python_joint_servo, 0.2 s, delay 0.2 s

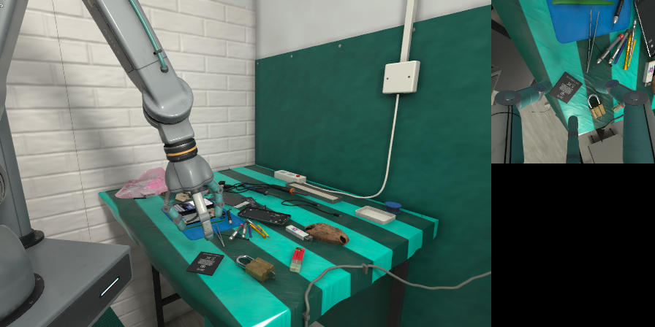R joints -43 13 140 -5 16 37, 320 240 835, 16 14 -98, 99 3 17, 75, tips 0 -45 147, 40 23 147, -40 23 147. Torso joints 406. Camera 497 -234 1077, -17 96 -22, 99 17 -1
arm.servo_j([-0.745, 0.229, 2.449, -0.083, 0.285, 0.644])
arm.gripper.move(0.075)
arm.move_thumb(0.000, -0.045, 0.147)
arm.move_index(0.040, 0.023, 0.147)
arm.move_middle(-0.040, 0.023, 0.147)
torso.move(0.406)

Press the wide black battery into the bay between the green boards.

arm.servo_j([-0.667, 0.244, 2.477, -0.040, 0.242, 0.690])
arm.gripper.move(0.076)
arm.move_thumb(0.000, -0.046, 0.147)
